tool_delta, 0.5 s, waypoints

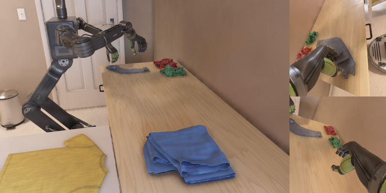R -52 392 1564, 9 98 15, 54 -17 83, 43, tips 15 18 124, 21 76 125, 4 76 125, -12 76 122, -28 78 109. L -291 578 2018, -4 100 2, -71 -4 70, 31, tips 15 -24 124, 21 -70 126, 4 -69 125, -12 -70 121, -28 -72 109. Base. Camera 1423, -1 41 91, 100 2 0

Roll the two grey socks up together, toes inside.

R500500500t500500500i500501500m500501500r500500500l500500500 L499521526505500499501t500500500i500500500m500500500r500500500l500499500 B500500500
